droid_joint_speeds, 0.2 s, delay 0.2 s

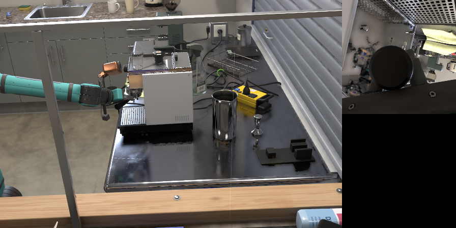R joints 6 -13 117 66 45 -111, 661 80 165, 69 57 -45, -72 54 -43, 24. Base. Camera 567 -1562 959, 15 87 -47, 98 -19 -5

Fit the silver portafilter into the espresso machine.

[0.04, -0.06, -0.01, -0.06, 0.03, 0.07, 0.54, 0.000, 0.000, 0.00]
